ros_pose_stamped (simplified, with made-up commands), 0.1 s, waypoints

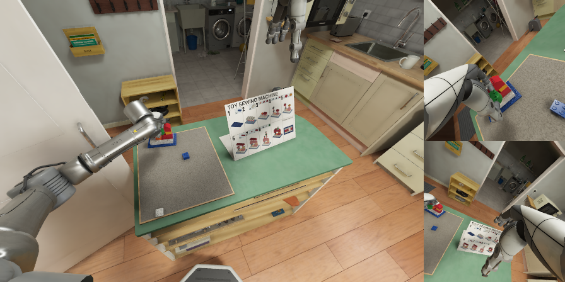R 584 -144 590, 0 0 -100, 99 16 0, 104, tips 9 -10 133, 25 112 135, 6 113 135, -11 113 131. L 723 286 144, 0 0 -100, -100 -4 0, 14, tips 16 -30 122, 18 -71 123, 7 -48 68, -11 -47 60. Base. Camera 135 4 736, 67 3 -74, 4 -100 0
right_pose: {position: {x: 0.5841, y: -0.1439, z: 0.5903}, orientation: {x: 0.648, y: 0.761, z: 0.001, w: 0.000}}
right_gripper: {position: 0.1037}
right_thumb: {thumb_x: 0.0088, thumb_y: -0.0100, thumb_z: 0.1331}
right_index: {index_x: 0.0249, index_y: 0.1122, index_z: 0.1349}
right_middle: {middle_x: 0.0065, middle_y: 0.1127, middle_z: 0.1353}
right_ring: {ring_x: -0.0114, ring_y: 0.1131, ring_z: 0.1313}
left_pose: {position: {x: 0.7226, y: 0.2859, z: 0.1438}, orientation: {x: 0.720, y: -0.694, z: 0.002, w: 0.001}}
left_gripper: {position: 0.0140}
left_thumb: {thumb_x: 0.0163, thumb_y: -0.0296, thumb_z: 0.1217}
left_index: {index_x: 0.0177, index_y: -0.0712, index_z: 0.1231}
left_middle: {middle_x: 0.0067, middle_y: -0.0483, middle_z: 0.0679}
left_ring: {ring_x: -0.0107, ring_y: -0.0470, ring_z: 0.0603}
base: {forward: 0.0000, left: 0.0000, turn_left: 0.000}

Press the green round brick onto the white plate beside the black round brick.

right_pose: {position: {x: 0.5854, y: -0.1440, z: 0.5906}, orientation: {x: 0.652, y: 0.758, z: 0.000, w: -0.002}}
right_middle: {middle_x: 0.0065, middle_y: 0.1127, middle_z: 0.1354}
left_pose: {position: {x: 0.7768, y: 0.3033, z: 0.1638}, orientation: {x: 0.761, y: -0.648, z: 0.000, w: 0.001}}
left_gripper: {position: 0.0000}
left_thumb: {thumb_x: 0.0171, thumb_y: -0.0440, thumb_z: 0.1172}
left_index: {index_x: 0.0202, index_y: -0.0569, index_z: 0.1171}
left_middle: {middle_x: 0.0067, middle_y: -0.0473, middle_z: 0.0687}
left_ring: {ring_x: -0.0107, ring_y: -0.0464, ring_z: 0.0606}
base: {forward: 0.0000, left: 0.0003, turn_left: -0.001}
